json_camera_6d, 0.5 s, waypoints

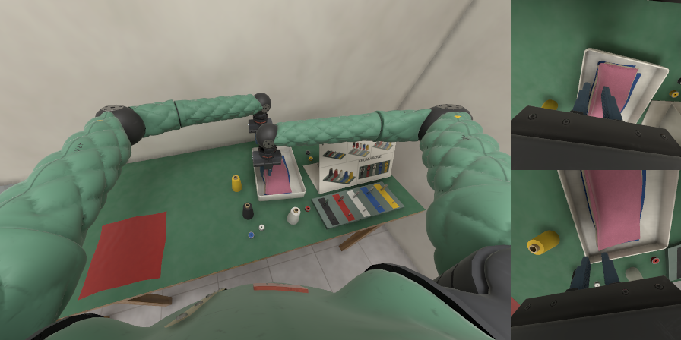R 46 14 762, 0 63 77, 99 -8 6, 22. L 24 -151 898, 1 63 77, 99 -8 6, 22. Base. Head -8 50. Camera 745, 0 -63 -77
{"right": {"position": [0.046, 0.014, 0.762], "rotation": [-0.103, -0.769, 0.631, 0.995, -0.080, 0.065], "gripper": 0.022}, "left": {"position": [0.024, -0.151, 0.898], "rotation": [-0.101, -0.769, 0.632, 0.995, -0.081, 0.060], "gripper": 0.022}, "base": [0.000, 0.000, 0.000], "head": [-0.141, 0.872]}

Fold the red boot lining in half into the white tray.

{"right": {"position": [-0.039, 0.066, 0.707], "rotation": [-0.471, -0.682, 0.559, 0.882, -0.362, 0.301], "gripper": 0.041}, "left": {"position": [-0.143, -0.082, 0.829], "rotation": [-0.477, -0.680, 0.556, 0.879, -0.370, 0.301], "gripper": 0.040}, "base": [0.000, 0.000, 0.000], "head": [-0.141, 0.872]}
